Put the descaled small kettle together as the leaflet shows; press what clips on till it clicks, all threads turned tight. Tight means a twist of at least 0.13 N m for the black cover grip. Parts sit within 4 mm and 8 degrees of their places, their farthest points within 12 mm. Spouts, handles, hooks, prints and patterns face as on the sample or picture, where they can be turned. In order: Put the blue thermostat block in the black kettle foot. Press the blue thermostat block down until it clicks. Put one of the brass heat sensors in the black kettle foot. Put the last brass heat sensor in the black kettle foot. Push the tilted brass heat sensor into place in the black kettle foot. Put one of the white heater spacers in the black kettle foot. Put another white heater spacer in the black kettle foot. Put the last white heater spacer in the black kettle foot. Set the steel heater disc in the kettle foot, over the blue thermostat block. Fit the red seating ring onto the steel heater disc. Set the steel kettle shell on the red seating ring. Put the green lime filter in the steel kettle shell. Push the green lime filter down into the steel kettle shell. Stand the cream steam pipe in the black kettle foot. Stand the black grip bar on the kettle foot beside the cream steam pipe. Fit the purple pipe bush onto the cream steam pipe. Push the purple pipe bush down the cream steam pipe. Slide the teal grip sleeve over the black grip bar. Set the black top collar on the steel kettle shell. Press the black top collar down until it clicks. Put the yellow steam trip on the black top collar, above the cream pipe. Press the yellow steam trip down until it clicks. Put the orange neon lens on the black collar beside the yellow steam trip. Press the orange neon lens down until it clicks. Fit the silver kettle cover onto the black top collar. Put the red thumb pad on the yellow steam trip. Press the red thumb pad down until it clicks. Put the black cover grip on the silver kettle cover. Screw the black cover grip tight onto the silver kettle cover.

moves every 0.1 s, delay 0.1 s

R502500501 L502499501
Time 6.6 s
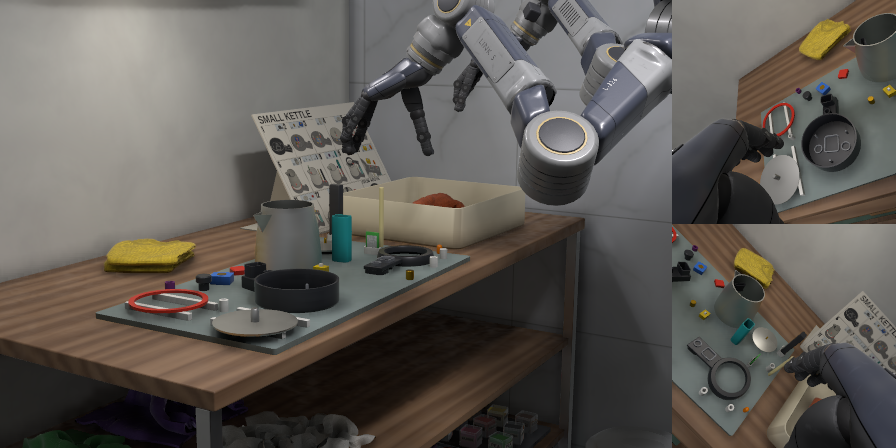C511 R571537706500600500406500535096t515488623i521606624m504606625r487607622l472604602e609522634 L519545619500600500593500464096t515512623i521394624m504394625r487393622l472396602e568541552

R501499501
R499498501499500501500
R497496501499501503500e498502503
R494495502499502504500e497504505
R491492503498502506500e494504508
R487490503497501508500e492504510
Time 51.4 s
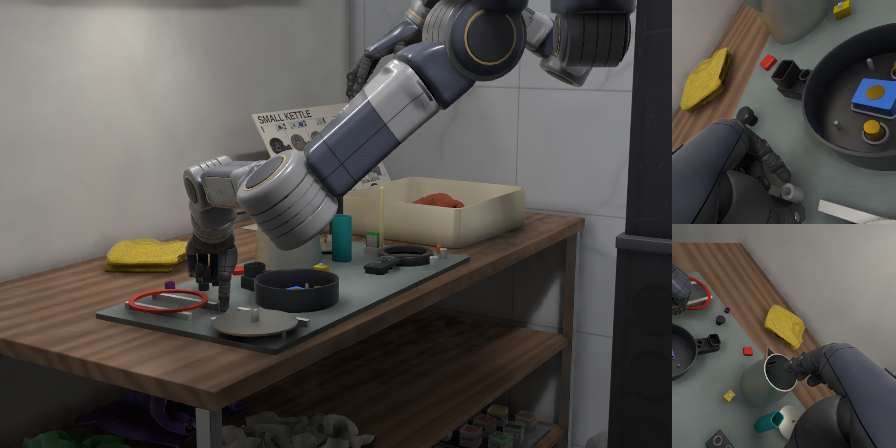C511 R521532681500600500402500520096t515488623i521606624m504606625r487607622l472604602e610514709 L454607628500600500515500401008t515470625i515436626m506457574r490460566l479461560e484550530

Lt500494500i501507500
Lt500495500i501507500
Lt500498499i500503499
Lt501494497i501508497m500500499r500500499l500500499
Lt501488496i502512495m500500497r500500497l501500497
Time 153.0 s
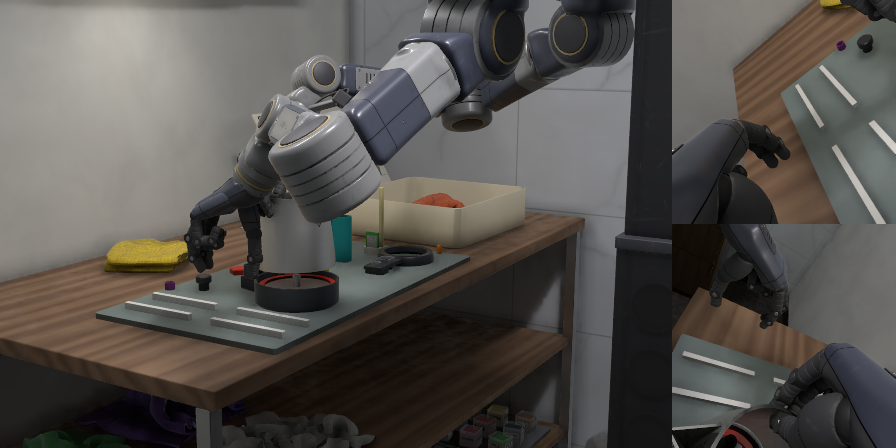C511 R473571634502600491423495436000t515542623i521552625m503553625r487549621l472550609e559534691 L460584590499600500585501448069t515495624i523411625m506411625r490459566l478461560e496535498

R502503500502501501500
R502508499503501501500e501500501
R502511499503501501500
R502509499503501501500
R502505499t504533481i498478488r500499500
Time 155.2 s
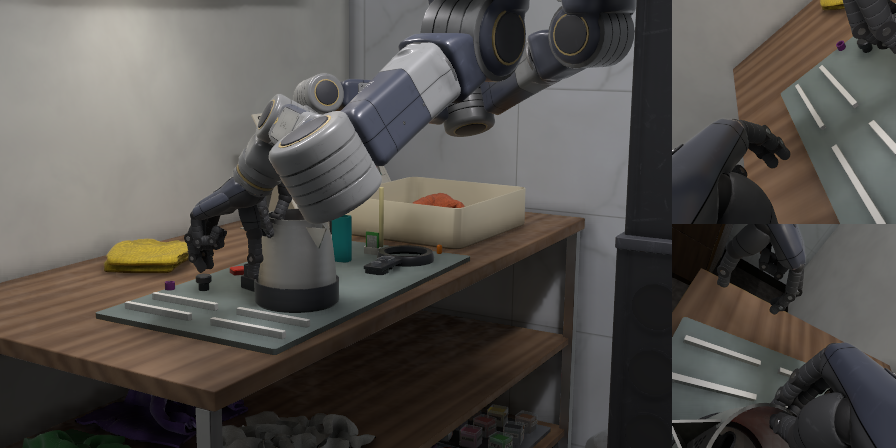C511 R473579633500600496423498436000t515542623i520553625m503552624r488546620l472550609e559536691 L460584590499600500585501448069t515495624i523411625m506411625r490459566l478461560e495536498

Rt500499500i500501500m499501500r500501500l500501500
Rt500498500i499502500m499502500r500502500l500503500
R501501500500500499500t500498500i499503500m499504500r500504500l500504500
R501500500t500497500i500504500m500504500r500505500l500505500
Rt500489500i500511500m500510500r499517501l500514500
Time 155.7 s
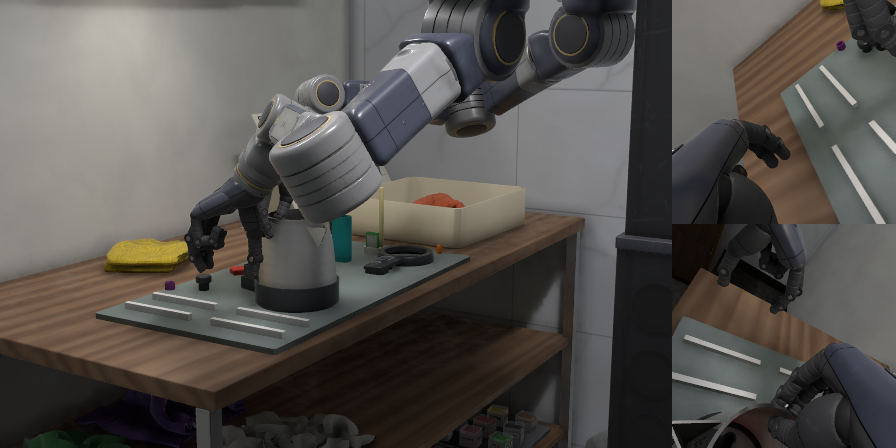C511 R473580633500600496423498436002t515539624i520556625m503556625r488549620l473554609e559536691 L460584590499600500585501448069t515495624i523411625m506411625r490459566l478461560e495536498

Ri501509500m501509500r500515501
Rl500509500
Rr500504501l500504500
hold
R501495500t500499501m500501501r500501500
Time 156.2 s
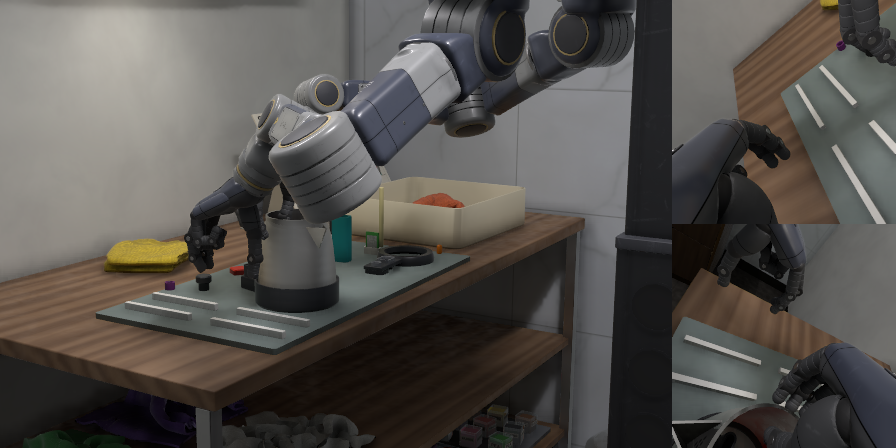C511 R473580633500600496423498436022t515528624i521565625m504565625r487565622l472567609e559536691 L460584590499600500585501448069t515495624i523411625m506411625r490459566l478461560e495536498

R501490500
R502483500e497489503
R502479500
R501482500
R501488500
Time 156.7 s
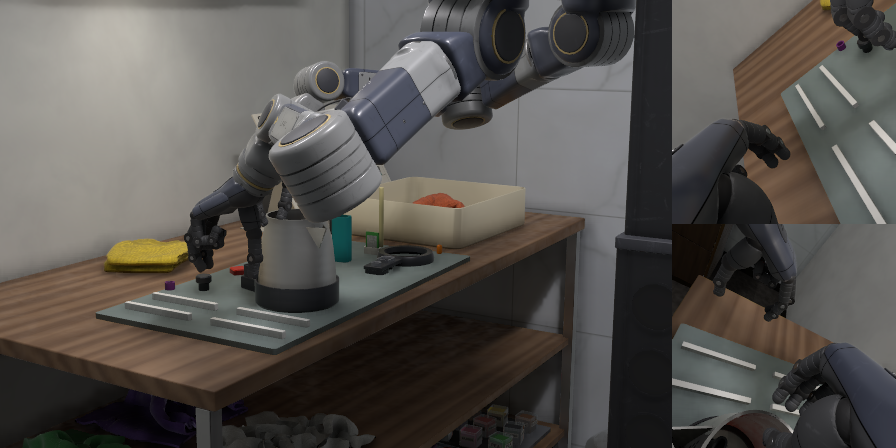C511 R473572633500600497423498436023t515527625i521565625m504566626r487566621l472568609e558532692 L460584590499600500585501448069t515495624i523411625m506411625r490459566l478461560e496535498

R501494500
hold
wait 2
Rt500499500i500503501m500499499
Rt500491501i499512502m501492494r500496498l500499500
Rt500477502i497526502m502479476r501482485l503487495
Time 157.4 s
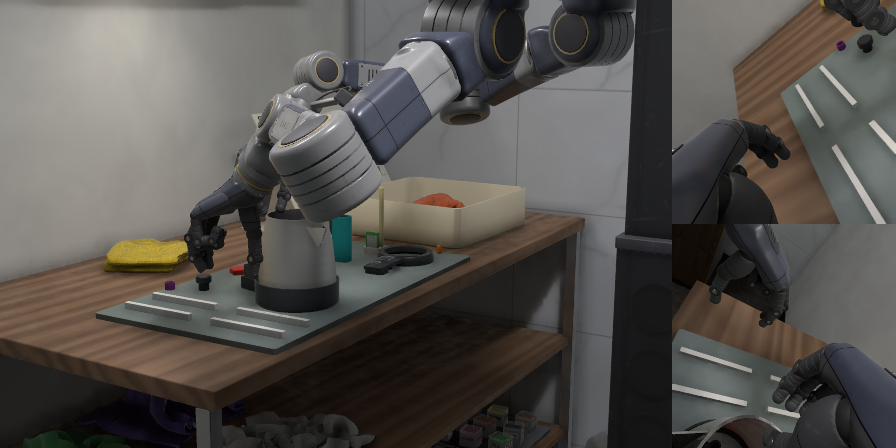C511 R473570633500600496423498436024t515527625i521567626m504565625r487566621l472568609e557531692 L460584590499600500585501448069t515495624i523411625m506411625r490459566l478461560e496535498

Rt500467499i495533498m502478460r503473464l506475480
Rt500470497i495527496m502489464r502481454l506474462
Rm501499476r501493467l504486458
Rm500501489
Rr500500496
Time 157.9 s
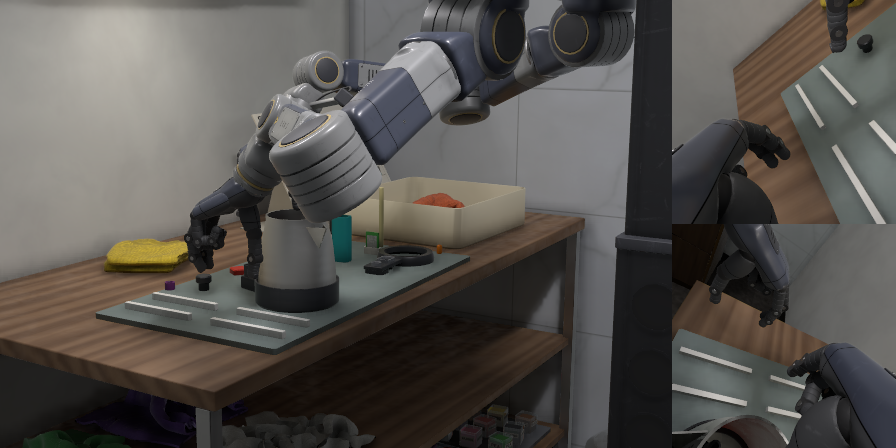C511 R473570633500600496423498436070t515489623i515606624m506544578r490539572l479538566e557531692 L460584590499600500585501448069t515495624i523411625m506411625r490459566l478461560e496535498

Rt501499500m500500497r500500498l500501497
R502495500t501512501i500492502m500500499r500501496
R502487501t500513502i500488502
R505481509500499500500t500514501i500488501
R512480522500498500500i500488500
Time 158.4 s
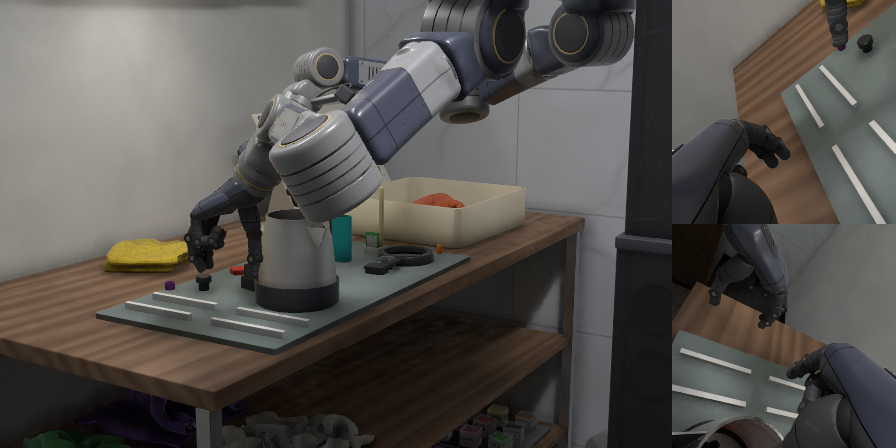C511 R473567634500600496423498436055t515499626i515596626m506544575r490540567l479539560e558529693 L460584590499600500585501448069t515495624i523411625m506411625r490459566l478461560e496535498

R518487534500497500500t500504499i500489500e521496516
R522499543501496500500t500509499i500489500e528502516
R524509546501495500500t500510500i500489500e531508513
R523511546500496500500t500510500i500488500e530509510
R523511546500496500500t500510500i500488500e528508508
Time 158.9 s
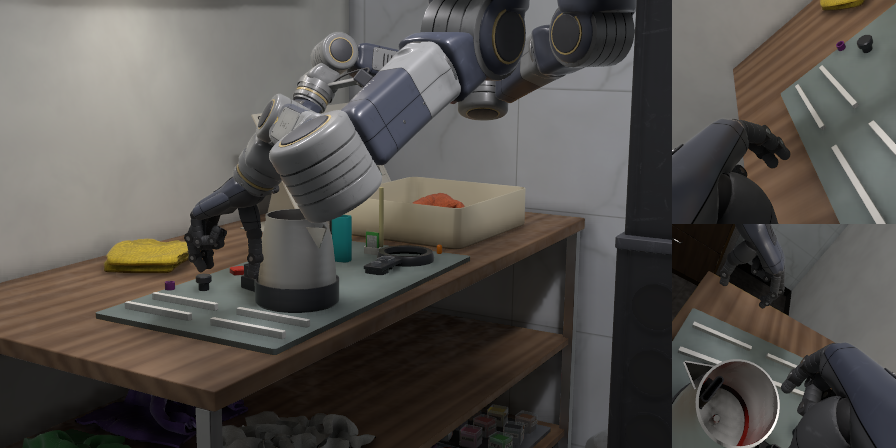C511 R483565655500600498428498431034t515512625i515578626m506544575r490540567l479539560e573531701 L460584590499600500585501448069t515495624i523411625m506411625r490459566l478461560e496535498

R523511546501495500500t500509500i500489500e527506507
R523511546501495500500t500509500i500494500
R523511546501496499500t500503500
R523511546501496499500t500510498i501488497m500500498r500500498l500500499
R523510546501496500500t500503500i500499500m500500499r500500499l500499500e516500503
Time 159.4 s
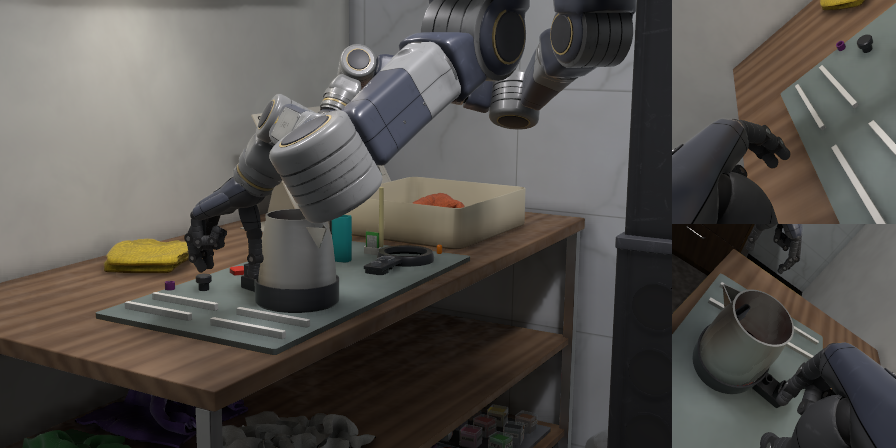C511 R495571680500600498434499425016t515523625i515566626m506544574r490540567l479539560e586535703 L460584590499600500585501448069t515495624i523411625m506411625r490459566l478461560e496535498

R523510546500496500500t500507498i500494498e514497504
R523511546501495500500t501516495i502487495m500500498r500501498l500500498e510496503
R523511546501495500500t500500501i499504501m500500501r500500501l501500500e506496502
R523510546501496500500t500495502r500500501e503494503
R523512545501496500500
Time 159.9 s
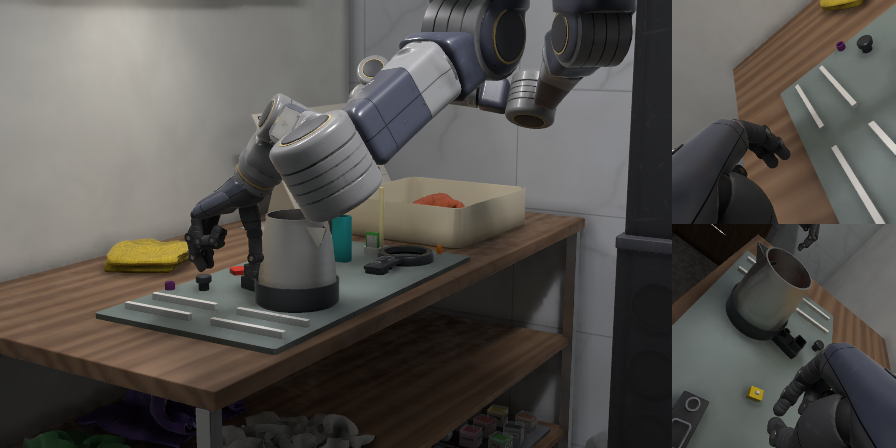C511 R508577706500600499440499420002t515534623i516558624m506544573r490540565l479539559e592533705 L460584590499600500585501448069t515495624i523411625m506411625r490459566l478461560e496535498

R522514544501495500500
R519521538501496500500i500501500
R515531529501497500500
R510534518
R505526507
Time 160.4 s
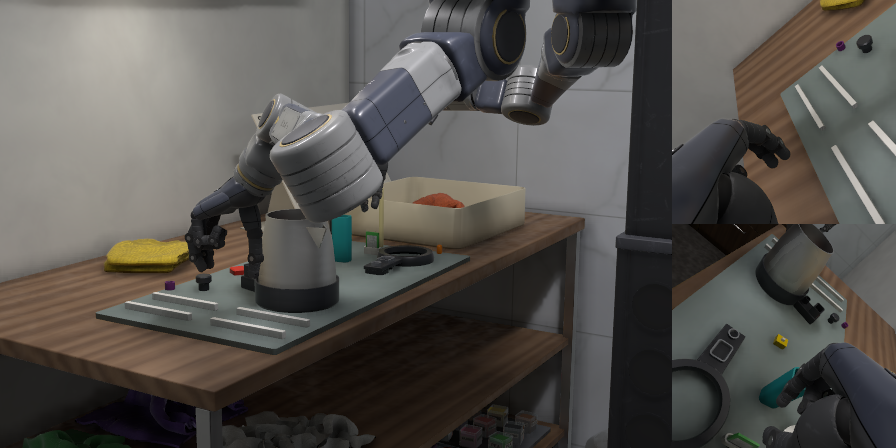C511 R517590726500600499446499416011t515528624i515565625m506544574r490540566l479539559e588533704 L460584590499600500585501448069t515495624i523411625m506411625r490459566l478461560e495535498

R502515501
hold
R500500499
hold
hold
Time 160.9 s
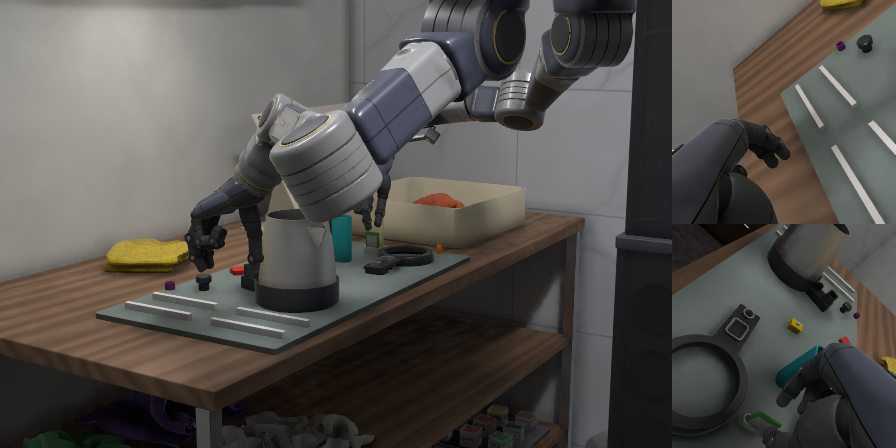C511 R518596728500600500446500416011t515528624i515565625m506544574r490540566l479539559e586534703 L460584590499600500585501448069t515495624i523411625m506411625r490459566l478461560e496535498

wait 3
R501498498
hold
hold
R500500499
R500501499t500504500i500497500
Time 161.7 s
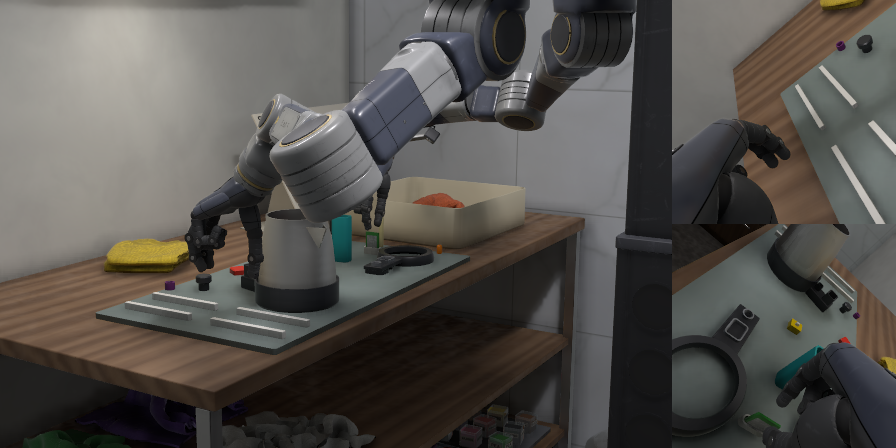C511 R518596727500600500446500416011t515528624i515565625m506544574r490540566l479539559e587534703 L460584590499600500585501448069t515495624i523411625m506411625r490459566l478461560e495535498

R500504499t500508498i501492498m500500499r500500499
R501508500500499500500t500503500i500498500m500499500r500501500
R501511500t500508498i501492498m500500499r500500499l500501499
R501510500t500498501i500502501m500500501r500500501l500501500e493499499
R501506499e496498500
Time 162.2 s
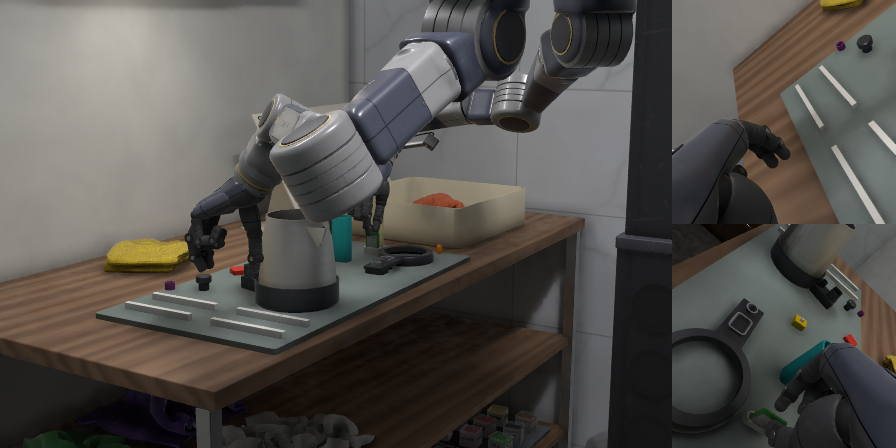C511 R518600727500600500446500416000t515536623i516557624m506543574r490540566l479539559e584535702 L460584590499600500585501448069t515495624i523411625m506411625r490459566l478461560e495535498

Rl500500501
hold
hold
Rt500505500i500495500
hold
Rt500505500i501495500
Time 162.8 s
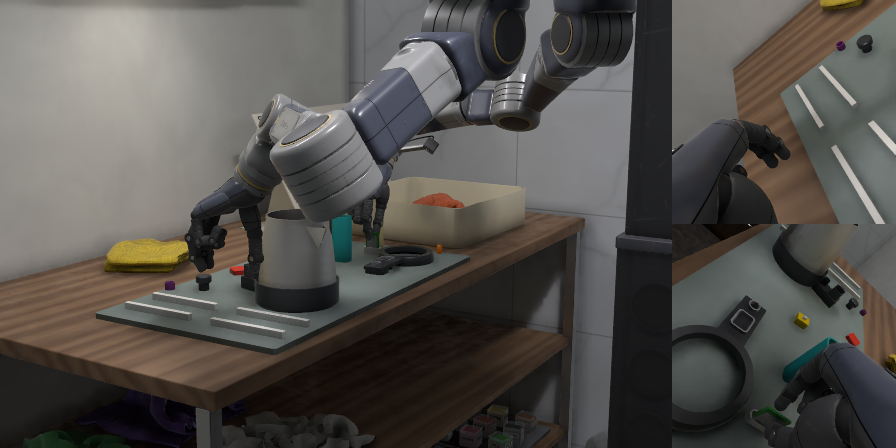C511 R518601728500600500446500416000t515535624i516557626m506544575r490540567l479539560e584535703 L460584590499600500585501448069t515495624i523411625m506411625r490459566l478461560e496535498

Rt500505500i501495500
Rt500504500i501495500
Rt499505500i500495500
Rt500504498i500495498m500500499r500500499
Rt501508497i501491496m500500497r500500497l500500498
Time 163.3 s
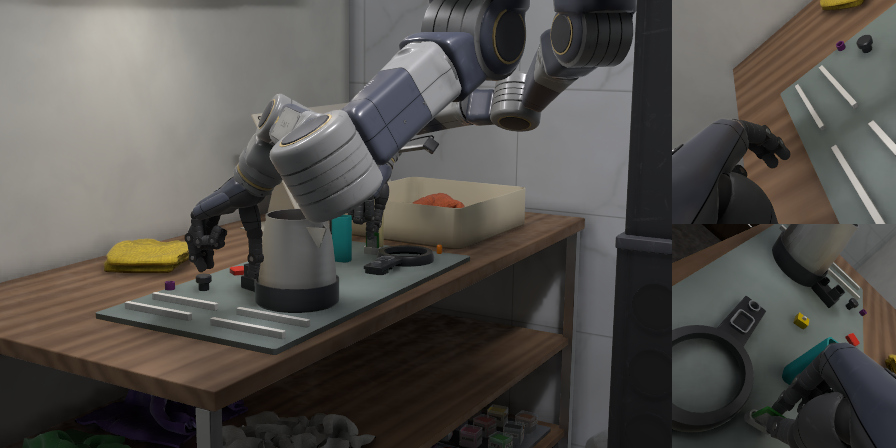C511 R518601727500600500446500416000t515538625i516553626m506544575r490540566l479539560e584535703 L460584590499600500585501448069t515495624i523411625m506411625r490459566l478461560e496535498

Rt502512495i502489495l501500497
Rt502514495i502492496m500500497r500500497
R501495499t501513496i501494497m500500497r500500497l501501497
R501488499i501494497m500500497r500500497
R501476500
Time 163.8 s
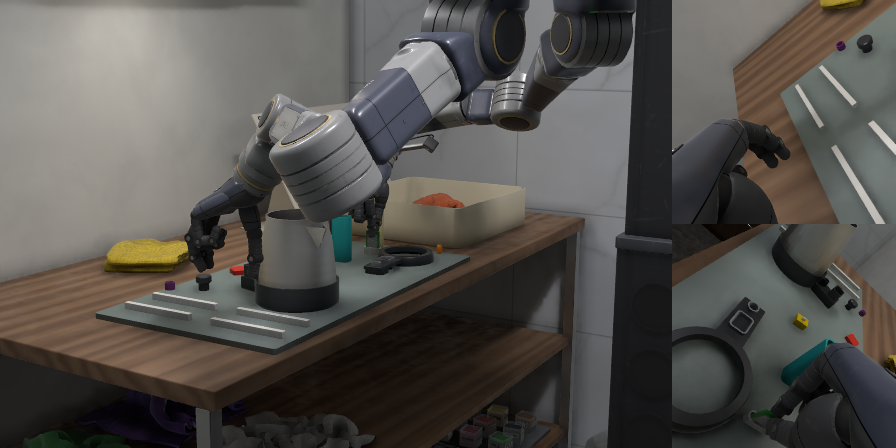C511 R518598727500600500446500416000t515537625i517550625m506544570r490540562l479540555e585534703 L460584590499600500585501448069t515495624i523411625m506411625r490459566l478461560e496535498

R501462500t501513495i501494497m500500497r500500497l500500498
R500454495500498500500
R497454486499495500500i501494497m500500497r500501497l500500498e504483507
R493462474499491500500
R488474462499486499500t502513496i501494497m500500497r500501498l500501498
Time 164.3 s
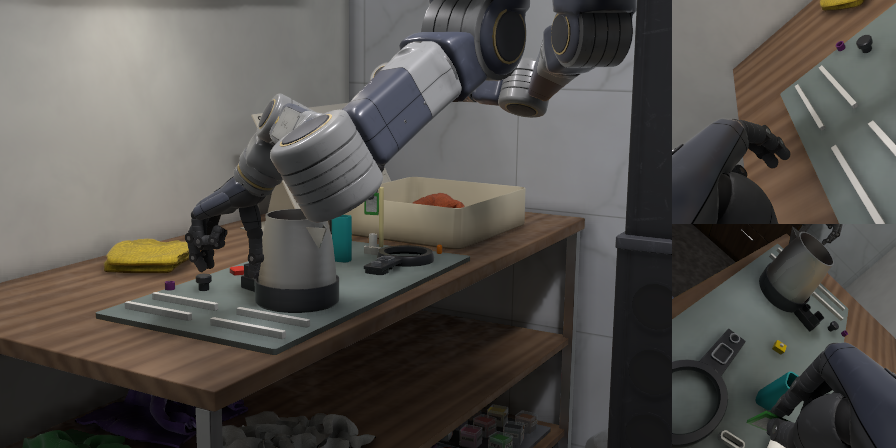C511 R516577722500600500453500412000t515537624i517550625m506544566r490541558l479540553e589527706 L460584590499600500585501448069t515495624i523411625m506411625r490459566l478461560e496535498

R486483455498483499500
R485487453498482500500e482499497
R486489453498482500500i501494497m500501499r499501499l500501499e482498496
R486489454498483500500e478497495
R486489454497483500500e475496494
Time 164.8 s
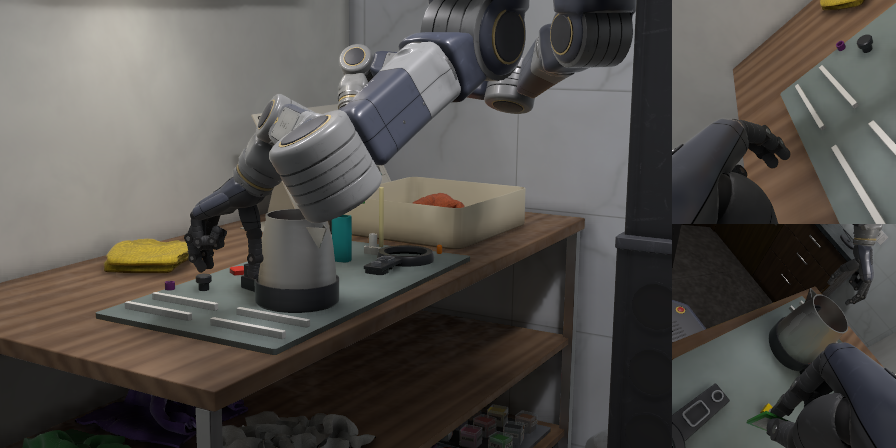C511 R507569697501600497484497401000t515537624i517550625m506545563r490542556l478542551e580527705 L460584590499600500585501448069t515495624i523411625m506411625r490459566l478461560e495535498

R486489453497482500500
R486489453498482500500
R486489454498483500500
R486489454498483500500
R486489453498482500500t503514495i501495497r500501500e465491483
